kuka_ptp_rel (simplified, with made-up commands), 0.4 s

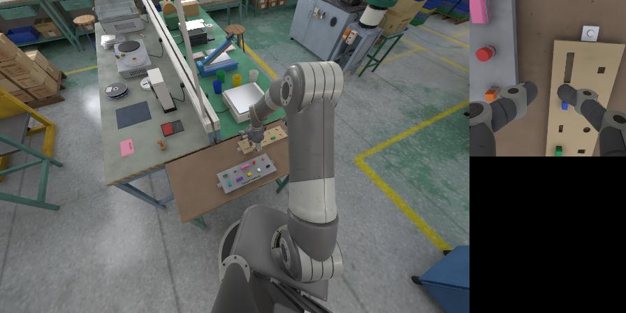R joints -25 45 3 102 -14 39 -25, 545 259 81, -1 0 -100, 70 72 0, 23, tips 0 -24 176, 30 125 157, 0 22 178, -30 124 157. Torso joints 831. Base. Head 20 60. Camera 3 180 884, 47 17 -87, 34 -94 0

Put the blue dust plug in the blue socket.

PTP_REL {A1 3.32, A2 5.16, A3 0.10, A4 -9.27, A5 -1.40, A6 4.84, A7 -4.96}
GRIP(23.3)
